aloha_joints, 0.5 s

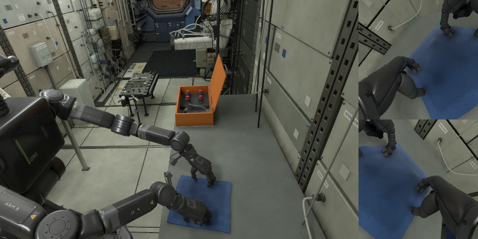R joints 71 17 -86 58 47 -49 47, 660 -90 18, 3 0 -100, 99 13 3, 50, tips 15 15 124, 24 79 125, 7 79 125, -10 40 66, -22 39 60. L joints 61 8 -47 41 44 -51 -3, 687 94 18, 2 -1 -100, -91 41 -2, 50, tips 15 -15 124, 24 -80 125, 6 -79 125, -10 -41 66, -22 -39 59. Torso joints 319. Base. Camera 690 -564 797, -10 83 -55, 99 8 -7
[1.068, 0.136, -0.814, 0.721, 0.773, -0.886, -0.047, 0.52, 0.015, -0.015, 0.124, 0.024, -0.080, 0.125, 0.006, -0.079, 0.125, -0.010, -0.041, 0.066, -0.022, -0.039, 0.059, 1.247, 0.299, -1.494, 1.011, 0.814, -0.850, 0.822, 0.52, 0.015, 0.015, 0.124, 0.024, 0.079, 0.125, 0.007, 0.079, 0.125, -0.010, 0.040, 0.066, -0.022, 0.039, 0.060, 0.319, 0.000, 0.000, 0.000]

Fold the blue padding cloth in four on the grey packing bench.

[1.068, 0.126, -0.812, 0.693, 0.777, -0.869, -0.062, 0.52, 0.015, -0.015, 0.125, 0.024, -0.079, 0.125, 0.007, -0.079, 0.125, -0.010, -0.041, 0.065, -0.021, -0.039, 0.059, 1.241, 0.293, -1.494, 0.995, 0.813, -0.840, 0.817, 0.53, 0.015, 0.014, 0.124, 0.024, 0.080, 0.125, 0.007, 0.080, 0.125, -0.010, 0.040, 0.066, -0.022, 0.040, 0.059, 0.319, 0.000, 0.000, 0.000]
